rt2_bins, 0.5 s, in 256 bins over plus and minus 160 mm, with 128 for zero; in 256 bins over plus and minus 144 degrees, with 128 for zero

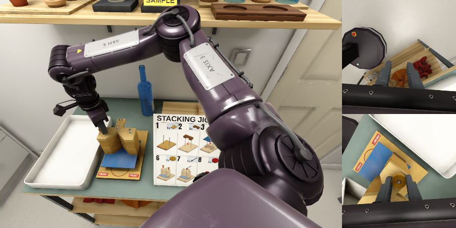R 559 -173 1036, 0 1 -100, 99 -15 0, 27. L 409 251 1031, 0 -1 -100, 100 0 0, 30. Base. Head -49 46. Camera 109 -59 1512, 45 -53 -72, -75 -66 0

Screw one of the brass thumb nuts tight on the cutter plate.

0 128 128 128 128 128 75 213 128 128 128 128 128 128 185 128 128 128 128 128
